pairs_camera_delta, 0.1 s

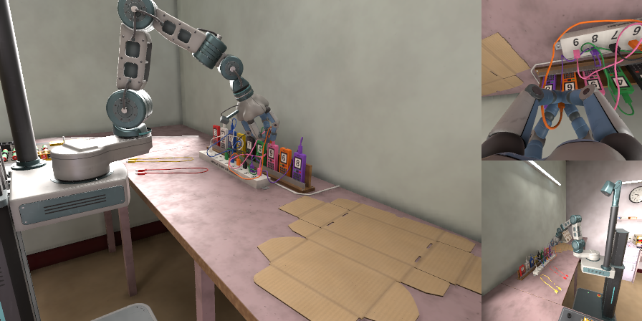R 88 -75 1052, 46 78 44, 30 -60 74, 5, tips 0 -8 154, 8 0 154, 0 16 156, -17 0 157. Base. Camera 416, 1 -95 -30

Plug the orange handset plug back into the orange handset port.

position x=+30 y=-8 z=+27 rotation rx=+0.2 ry=-7.5 rz=-2.8 grip=-5 thumb thumb_x=+0 thumb_y=+24 thumb_z=-18 index index_x=-37 index_y=+0 index_z=-33 middle middle_x=+0 middle_y=-44 middle_z=-36 ring ring_x=+46 ring_y=+0 ring_z=-39 | base forward=+0 left=+0 turn_left=+0.0
